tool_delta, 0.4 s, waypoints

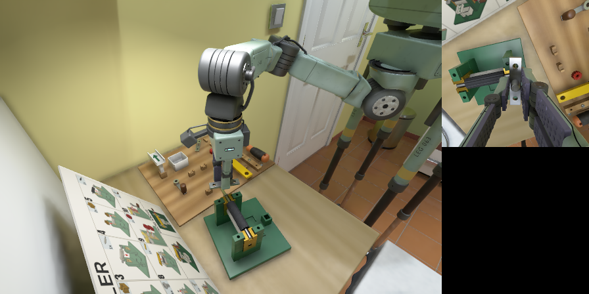R 4 362 338, -1 100 0, -20 0 98, 15. Base. Camera 532, -1 62 78, 100 1 0

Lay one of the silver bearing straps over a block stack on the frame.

R492492524501499475485 B500500500
